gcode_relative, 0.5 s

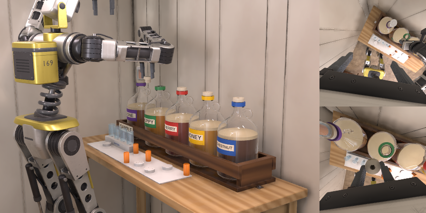R 484 -114 362, 8 2 -100, 24 -97 -1, 41. L 427 123 671, 0 0 -100, 0 -100 0, 110. Base. Camera -1051 -1481 589, 75 63 -18, 64 -77 -1

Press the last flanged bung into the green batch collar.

T1 G91 G1 X34.5 Y-39.9 Z-6.7 A-0.3 B0.0 C-1.8 S31.8
